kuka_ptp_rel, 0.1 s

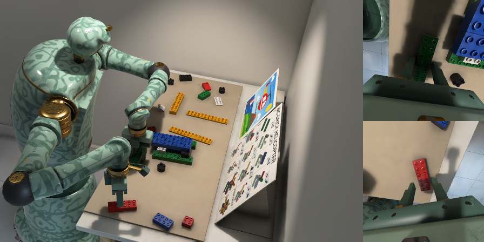R joints 104 93 -82 137 -124 113 -8, 368 -379 66, 1 0 -100, 24 -97 0, 43. L joints 104 -10 -91 95 122 -110 42, 386 -125 27, 1 1 -100, 99 -14 1, 43. Torso joints 168. Base. Camera 569 -1273 1084, -2 80 -60, 99 7 7

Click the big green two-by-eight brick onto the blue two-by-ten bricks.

L: PTP_REL {A1 -0.05, A2 0.10, A3 0.06, A4 0.18, A5 -0.25, A6 0.11, A7 0.02}
L: GRIP(2.6)
